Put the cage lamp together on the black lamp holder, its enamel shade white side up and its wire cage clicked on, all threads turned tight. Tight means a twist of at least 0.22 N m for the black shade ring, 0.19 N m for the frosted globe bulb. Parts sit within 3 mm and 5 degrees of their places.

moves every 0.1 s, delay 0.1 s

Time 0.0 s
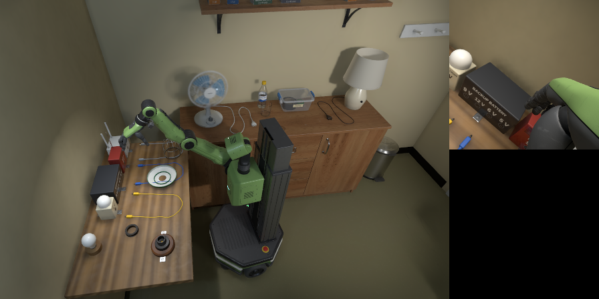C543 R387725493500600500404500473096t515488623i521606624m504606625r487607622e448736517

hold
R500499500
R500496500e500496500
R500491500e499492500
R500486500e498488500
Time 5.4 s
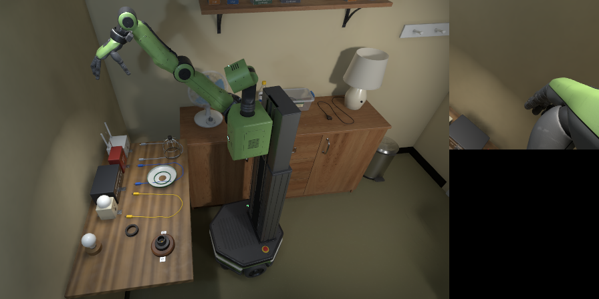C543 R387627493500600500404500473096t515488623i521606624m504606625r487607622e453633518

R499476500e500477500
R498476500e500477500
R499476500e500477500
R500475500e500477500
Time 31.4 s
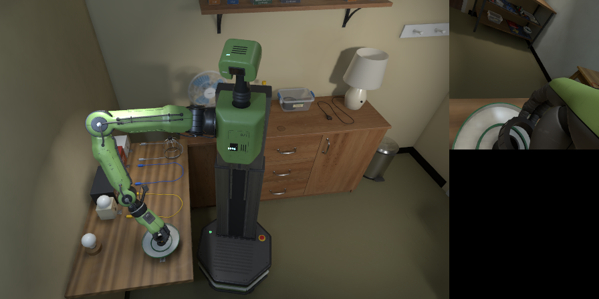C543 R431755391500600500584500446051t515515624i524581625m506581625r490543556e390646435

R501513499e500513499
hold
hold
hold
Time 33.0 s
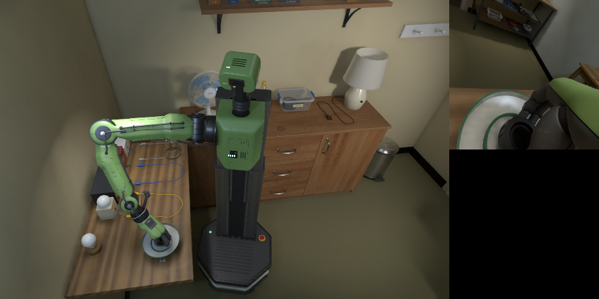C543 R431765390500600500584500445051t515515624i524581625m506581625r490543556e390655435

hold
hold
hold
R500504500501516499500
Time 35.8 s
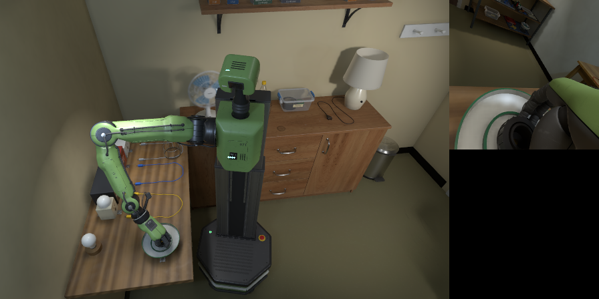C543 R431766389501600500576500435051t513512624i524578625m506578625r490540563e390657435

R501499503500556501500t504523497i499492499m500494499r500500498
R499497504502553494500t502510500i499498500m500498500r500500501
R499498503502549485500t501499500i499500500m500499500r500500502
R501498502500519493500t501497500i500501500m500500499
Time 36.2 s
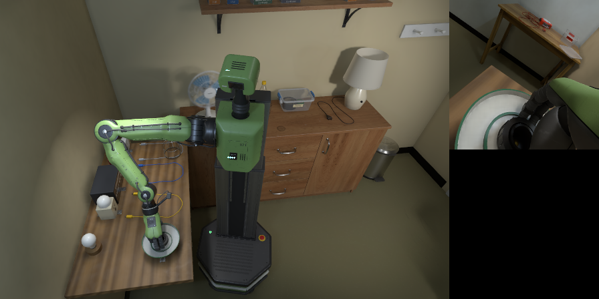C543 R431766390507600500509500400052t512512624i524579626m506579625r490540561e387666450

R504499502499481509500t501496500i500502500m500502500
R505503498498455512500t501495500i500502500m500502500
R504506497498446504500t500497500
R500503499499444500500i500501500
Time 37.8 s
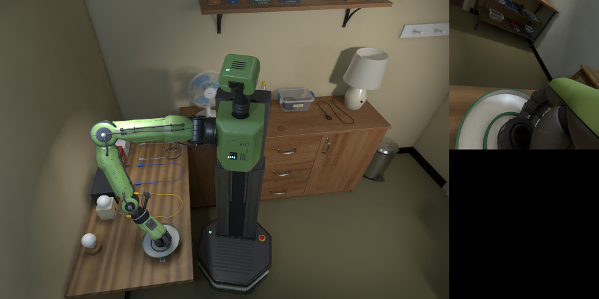C543 R431766390501600500579499438051t514512624i524578625m507578624r490540563e390657435

R501500502500556501500t503525496i499492499m499490498
R499498504501554496500t502512499i500497500m500496499r500500499
R498498503502552486500t501500500i500501500m501500500r500500502
R499499502501526490500t501497500i500501500m501500500
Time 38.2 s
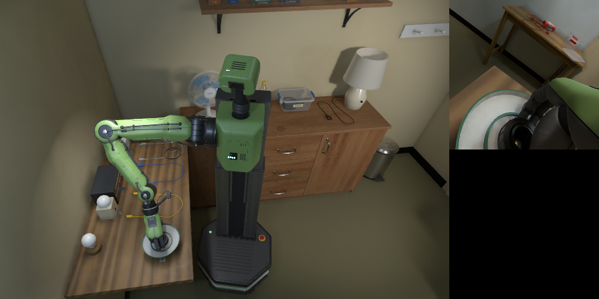C543 R431766390505600500512500401051t513512624i524579625m506579625r490540561e387666449

R502499502499487506500t501496500i500502500m500501500
R504503499498459512500t501495500i500502500m500502500
R504505497498448506500t500497500
R501503499499445501500t500499500m501501499
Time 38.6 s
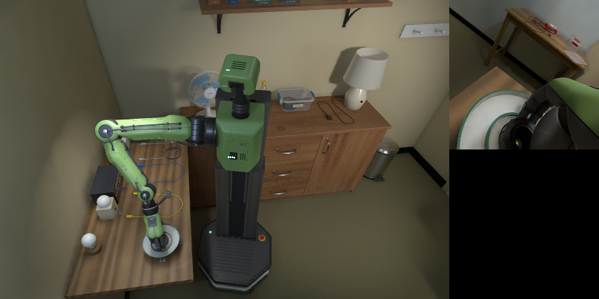C543 R432766390502600500533499405059t514508624i524582625m506582625r490540563e387666450

R498498501499443501500i500502500m500502500r500500501
R498495503497442504500i500502500
R500496503492443507500t501501500r500500502
R501498503489443506500t501507500i500495500m500496500r500500502
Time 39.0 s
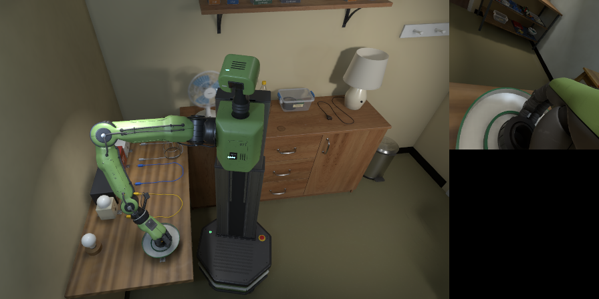C543 R431766390499600496591500459061t514508624i524584625m506584625r490540564e391657434

R500499502492444503500r500500502
R500500500497457501500i500495500m500495500
R501500499500478500500t500501500i500499500m500500501
Rt499510500i499496500m500497500r500500499
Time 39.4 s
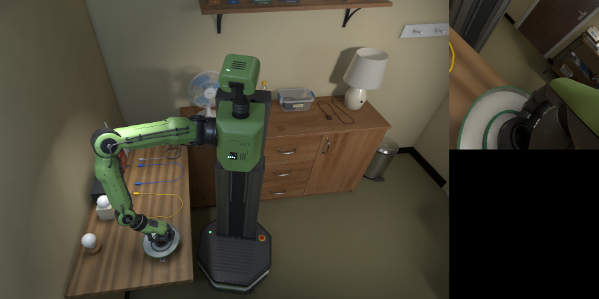C543 R431766390501599486597502526054t516511624i524580625m506581625r490540566e400651415

R500500501500500500500t499520498i499492500m500493499r500500497
Rt499525496i499489499m500490498
R501499500501512500500r500500497
R501499500501533500500t501525495i499487498m500488497r500500497
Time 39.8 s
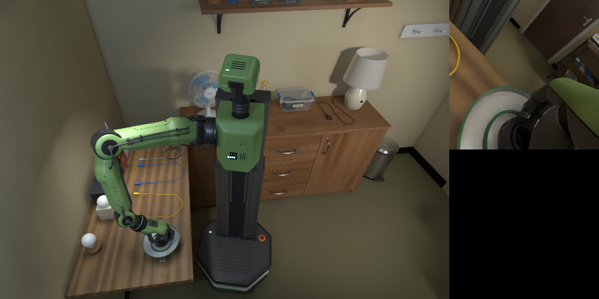C543 R431766390501599486596502526051t515513624i524580626m506580625r490540563e401651413

R501500500504550498500
R500500499510557496500r500500497
R501502497511558493500r500501497
R502504496506558493500t504523496m499487497
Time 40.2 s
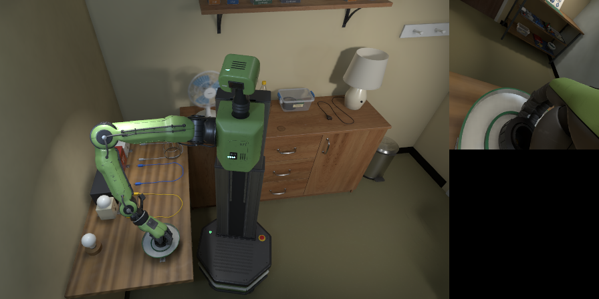C543 R431766390498600497592500460051t513514624i525579626m507581625r490540560e392655429

R502504497502558497500
R500501500500557501500t504527496i498491499m499492499r500501498
R498498502501554498500t502515499i499496500m500496500r500500499
R497498502502552488500t501501500i500499500m501499500r500500501
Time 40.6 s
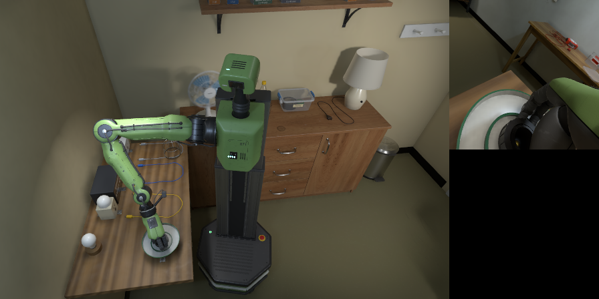C543 R432766390500600500534500406051t513512624i524578625m506579625r490542557e387663446

R498498502501534488500t500497500i501500500m501500500
R501499501499496502500t500496499i500501499m500501499r500500501
R503502499498463512500t500495500i500502500m500501500
R504505497498448508500i500502500m500502500
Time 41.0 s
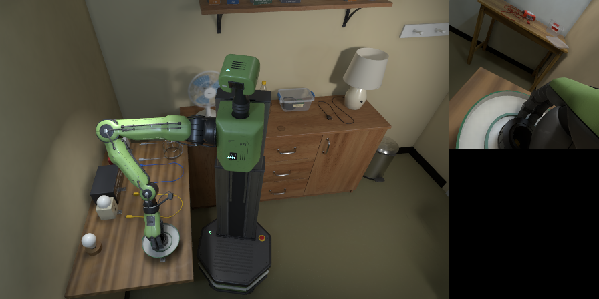C543 R431766390506600500510499401056t514510624i525581625m506582625r490541558e386668452

R501504498499445502500i500502500m500502500
R498499500500444500500t501500500i500503500r500499502
R498496503498443503500
R500496503492442506500r500499502
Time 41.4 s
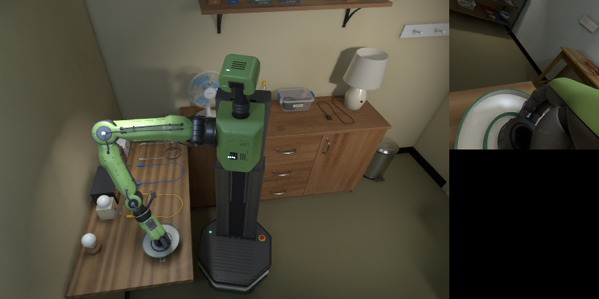C543 R431766390501600500578499437061t514507624i525584626m506584625r490541559e389660440

R501497503489442506500t501507501i499495500m500496501r500500506
R500499502492444504500i499495500
R500500501496461502500i499495500m500495501
R501500499500502500500t500499500i499500500m500501500
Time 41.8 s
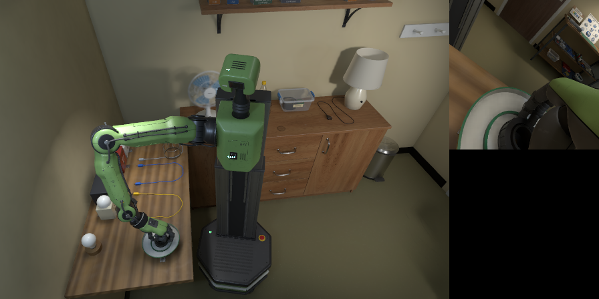C543 R431766390499599487599502512054t515512625i524581626m506581626r490540565e396652421

R500500499503538498500t499507499i500497500m500497499
R499500500509555496500t499517498i499493499m500493498r500500497
R500501499511557494500t501524496i499488498m500488497
R502504496508558493500t504521496i499487498m500487497r500500497
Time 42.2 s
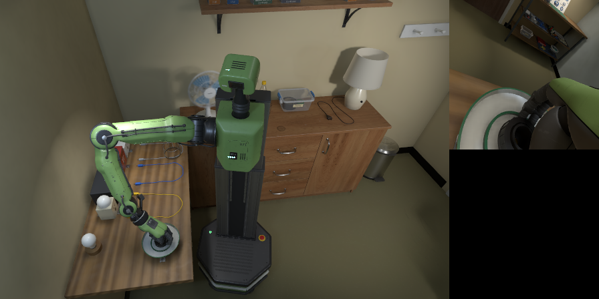C543 R431766390498600496593500463052t512515624i524581626m506582625r490540564e393654429

R502505497503558496500t505522496i499486498m499485497r500500497
R501502500500556500500t504525496i499489499m499489498
R499498503500554499500t503518498i499494499m500495499
R498498503502552490500t501504500i500499500m501499500r500500501
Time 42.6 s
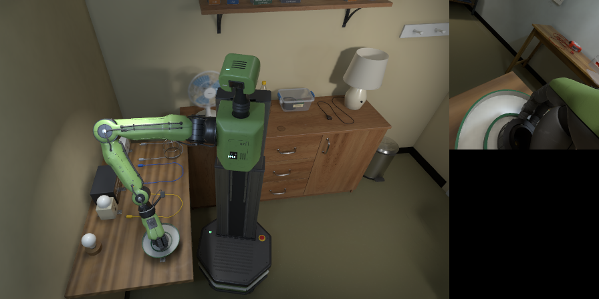C543 R432766390501600500538500407051t513512624i524578625m506578625r490540561e387663445

R498499503502540486500t500498500i500500499m501500500r500500502
R501499502500504499500t500496500i500501500m500501500
R504500500498469512500t501495500i500502500m500502500
R504504497497450510500t501497500
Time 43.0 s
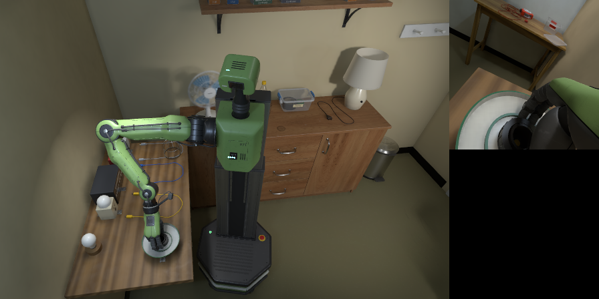C543 R431766390504600500516499401057t513509624i524582625m506582625r490540562e387666450

R502505498498445502500i500501500
R499501500500443500500i500502500m500502500r500500501
R498496502499443503500i500502500
R500495503494443506500i500502500r500500502
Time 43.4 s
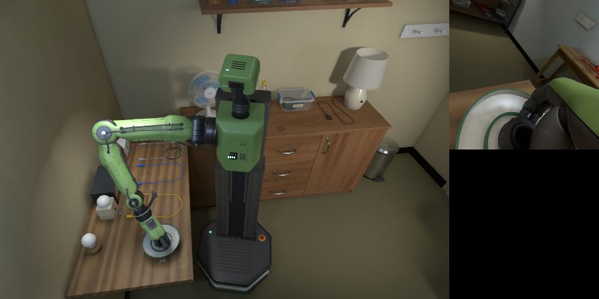C543 R431767390501600500575499434060t514508624i524583625m507583625r490540563e388660441

R501497503489443506500t501506500i499495500m500495500r500500503
R500498503491444504500m500495500
R499500501495454502500t501506500
R500500499499492500500t500501500i500499500m500499500
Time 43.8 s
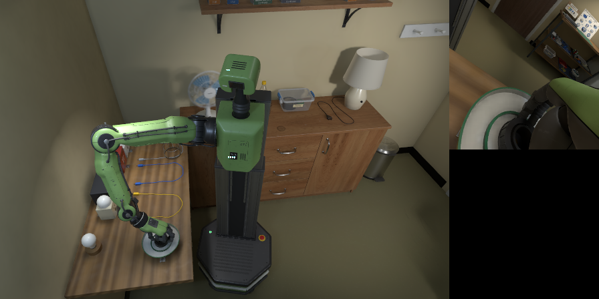C543 R431765390499599487600502508054t515512624i524581625m506582625r490540566e396652422

R501500499502532499500t500509500i500495500m500495500r500500499
R500500500508553497500t500519498i499491499m500492498r500500497
R499501500512557494500t501525496i499488499m500490498
R501504497509558493500t503522496m500488497r500500497
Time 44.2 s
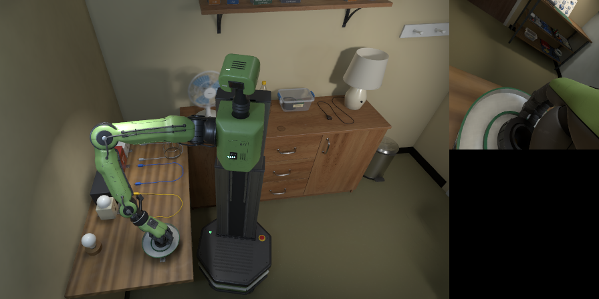C543 R431766390498600495595500467051t513515624i524581625m506582625r490540564e393654428

R502505496503559495500t505520496i499487498r500500497
R502503499500558499500t504523496i498490498m499491498
R499499503500555500500t503519498i499495499m499495499
R498498503502553492500t501506500i500498500m500498500r500500501
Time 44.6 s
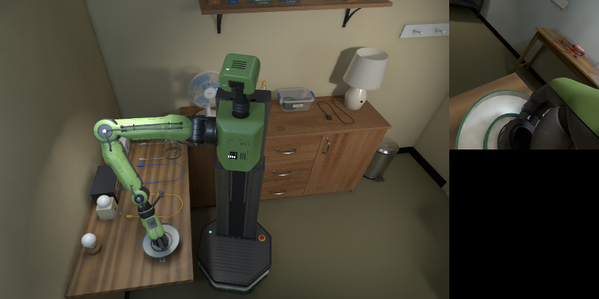C543 R432766390501600500541499409051t513512624i524578625m506578624r490541561e387662445

R498498502502545485500t500498500i501500500m501499500
R500499502500511496500t500496500i500501500m501501500
R503500501499474511500t500496500i500502500m500502500r500500501
R504504498498452511500t500496500i500502500m500502500
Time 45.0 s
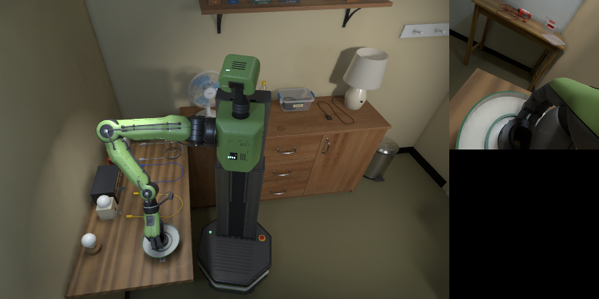C543 R431766390508600499505499400056t513510624i524581625m507582625r490541562e386668453

R503505497498446503500t500498500
R499501499499445500500i500503500
R497496502499443502500t501500500m500501500r500500501
R499495503495443506500t501501500
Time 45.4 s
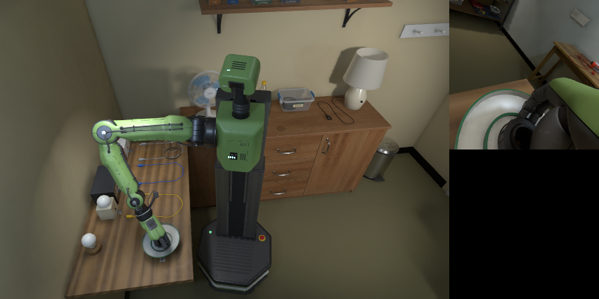C543 R431767390501600499573499431061t513507624i525583625m507583625r490540563e388661442

R501497503490443507500t502505500i499496500m500497500r500500503
R501498503490443505500t501507500i499495500m500496500
R499500501495446502500i499495500m500496500
R500501499499465501500t500505500i500500501m500501500
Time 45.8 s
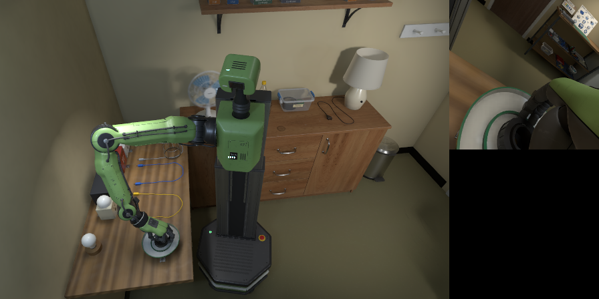C543 R431765390499599487600502506054t515512624i524581625m506581625r490540565e395653423

R501501499500486500500t500507500i500497500m500497500
Rt500516498i500492499m500493499r500500497
R500499502t500524496i499487498m500489498
R500499501500503500500r500500497
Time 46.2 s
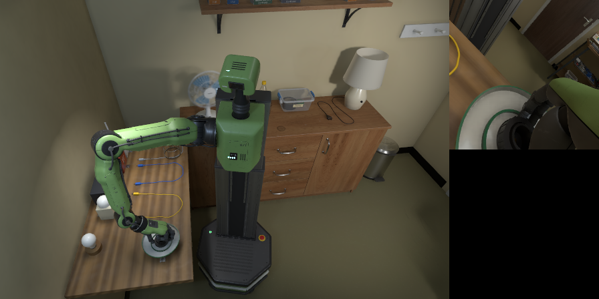C543 R431766390502599487596502527052t515513624i524580625m506580625r490541564e401651413

R501499501501520500500t502524496i499487498m500488498r500500497
R501499501502541499500
R500499500506554497500m499489498r500500497
R500500499511557495500
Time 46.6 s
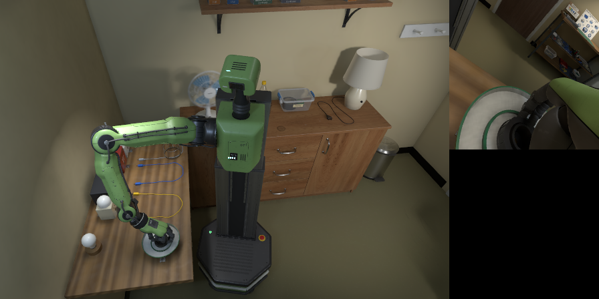C543 R431766390498599489600501490051t513514624i525580625m507580625r490541561e396653422

R501503497510558494500t505524496r500501497
R502505497505558494500
R502503499500556498500
R500499502500555500500t503523497i498492499m500493499r500501499
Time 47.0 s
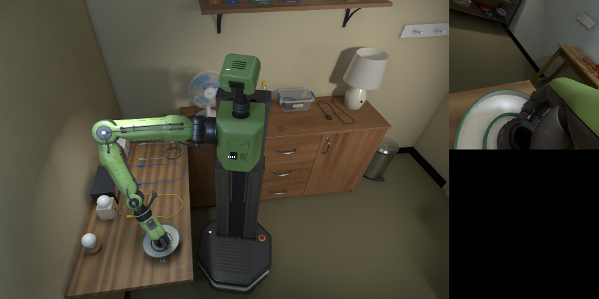C543 R432766390502600500561499421051t514512624i524577625m506578624r490541558e389659440

R498498503502553494500t502509500i499497500m500497500r500500499
R497498502502549485500t501499500i500499500m500499500r500500501
R499498502500519494500t500497500i501500500m500500499
R502499502499480510500t500496500i500502500m500502500
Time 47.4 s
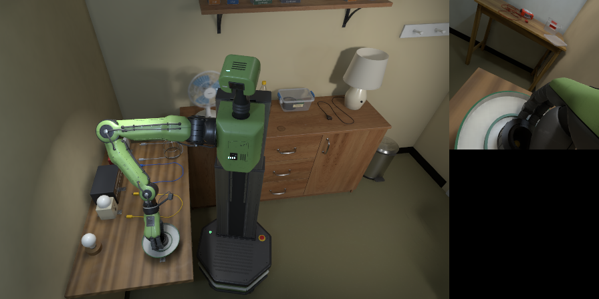C543 R431766390513599499495500400053t513512624i524580625m506580625r490542557e386668453

R504503498498455513500t500495500i500503500m500502500
R504506496498448504500t500497500
R500503498500447499500i500502500m500502500r500499501
R498497502501444500500t501500500i500502500r500499504
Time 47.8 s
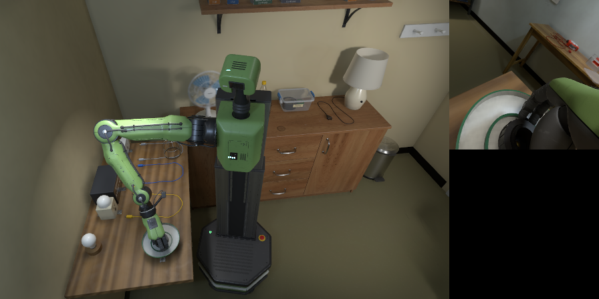C543 R432767389502600500552499415060t513507624i524583625m506583625r490542558e387664447

R498495503497443504500
R500496503491443507500t501502500i499499500m501500500r500499506
R501498503489443506500t501506500i499495500m501495500
R500500502492444503500
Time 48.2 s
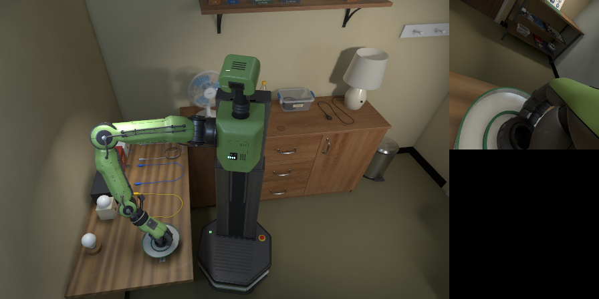C543 R431766390498600492598501479060t514508624i524584625m506584625r490540564e392655429

R500500500497471501500t501505500i500495500m500499500
R501500499500514500500t501500500i500501500m500502500r500500501
R500500500505546498500t499509500i500496500m500496500r500501500
R499500501511556495500t500518498i499492499m499491499r500500497
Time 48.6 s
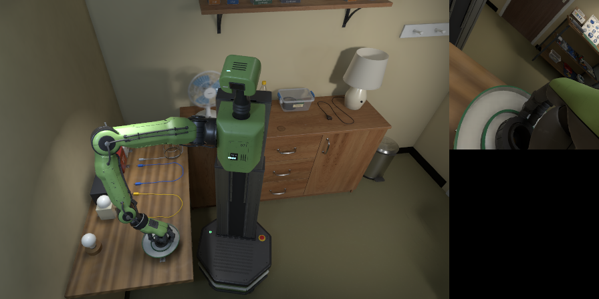C543 R431766390497599488600502496056t515511624i524582626m507582625r490540566e397652420

R500502498510558493500t501524496i499487498m499488497
R502505496506558494500t503521496m500486497r500500497
R502504497502558497500t503523496i498486498m500487497r500500497
R500500501500556501500i498490499m500491499r500500497
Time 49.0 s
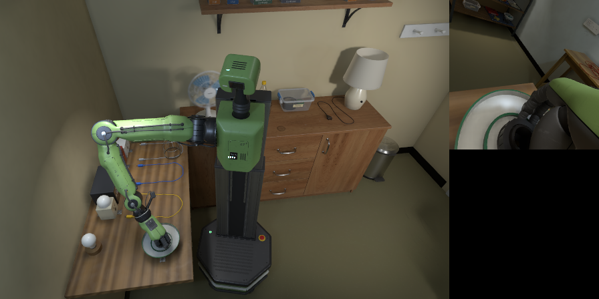C543 R432766390502600500566499425051t514512624i524578625m506578624r490540562e389659439

R498498503501554497500t502514499i499496500m500496500r500500499
R497498503502551487500t501500500i501500500m500499500r500500502
R498498502501529489500t500497500i500500499m500500499
R501498502499491505500t500496500i500501499m500501499
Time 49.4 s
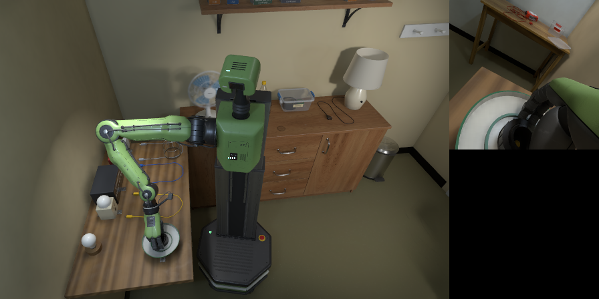C543 R431766390512599499498500400053t514512624i524580625m506581625r490540562e387668452

R503502499498461513500t500496500i500502500m500501500
R504506497498449508500m500501500
R501504497499447501500
R499498500500445500500t501500500i500502500m500501500r500500502
